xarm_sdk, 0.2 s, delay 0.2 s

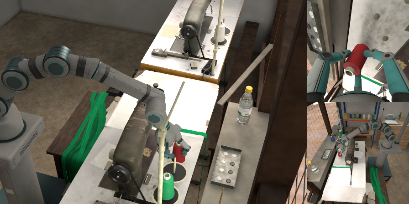R 191 -755 83, 19 -33 -93, 28 92 -27, 47, tips 0 -33 178, 26 15 178, -32 20 178. Camera -1024 -1015 1454, 72 22 -66, 31 -95 1
arm.set_servo_cartesian([191.2, -754.7, 83.4, -163.8, 15.6, 167.6])
arm.set_gripper_position(218)
arm.move_thumb(0.0, -32.9, 178.2)
arm.move_index(26.1, 15.0, 177.6)
arm.move_middle(-31.8, 19.5, 178.0)

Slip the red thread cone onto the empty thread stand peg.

arm.set_servo_cartesian([187.1, -755.2, 168.7, -164.1, 15.1, 167.0])
arm.set_gripper_position(150)
arm.move_thumb(0.0, -22.6, 174.4)
arm.move_index(14.0, 8.2, 171.5)
arm.move_middle(-18.2, 10.3, 172.5)
